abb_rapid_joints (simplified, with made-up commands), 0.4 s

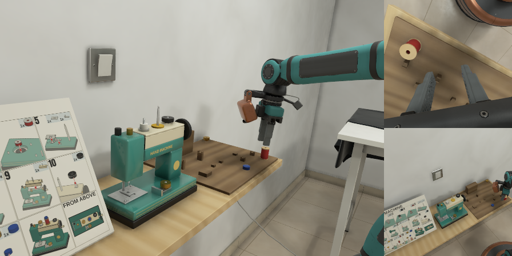R joints 18 -19 122 4 76 -67, 443 -107 100, 4 6 -100, -74 67 1, 41. Base. Camera -19 846 405, 61 -75 -27, -76 -65 7
MoveAbsJ [17.8,-19.5,121.7,4.0,76.4,-66.7], v10, fine, tool0;
g_MoveTo 41.0;
Set_base [0.0,0.0,0.0];

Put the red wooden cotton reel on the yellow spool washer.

MoveAbsJ [23.4,-14.4,119.7,0.1,74.5,-72.9], v200, fine, tool0;
Set_base [0.0,0.1,0.0];
